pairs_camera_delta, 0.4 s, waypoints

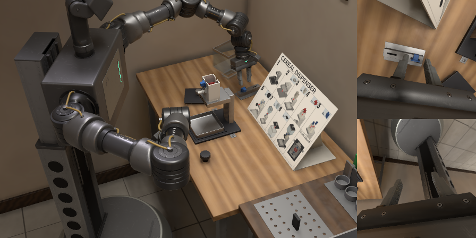R -86 130 1668, -37 45 81, -64 51 -57, 68. L 306 -175 2154, 14 86 49, -87 34 -34, 36. Base. Camera 1342, -5 -77 -64

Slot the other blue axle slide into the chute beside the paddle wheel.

R: position x=+0 y=+0 z=+0 | L: position x=+4 y=+39 z=+27 rotation rx=+0.0 ry=-0.1 rz=-0.1 | base forward=+0 left=+0 turn_left=+0.0
